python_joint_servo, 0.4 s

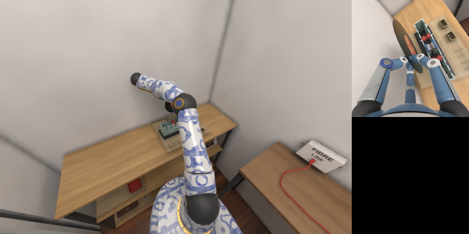R joints 21 53 57 60 -84 101 -101, 649 -134 1075, 5 -71 -70, -54 57 -62, 0, tips 0 -5 145, 7 4 146, -5 3 145. Torso joints 502. Base. Camera 15 115 1532, 66 -32 -68, -43 -90 0
arm.servo_j([0.375, 0.918, 0.990, 1.055, -1.471, 1.769, -1.770])
arm.gripper.move(0.000)
arm.move_thumb(0.000, -0.005, 0.145)
arm.move_index(0.007, 0.004, 0.146)
arm.move_middle(-0.005, 0.003, 0.145)
torso.move(0.502)
base.move(0.000, 0.000, 0.000)

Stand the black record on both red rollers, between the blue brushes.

arm.servo_j([0.541, 0.748, 1.047, 1.370, -1.350, 1.733, -1.652])
arm.gripper.move(0.046)
arm.move_thumb(0.000, 0.023, 0.121)
arm.move_index(-0.031, -0.018, 0.105)
arm.move_middle(0.030, -0.017, 0.106)
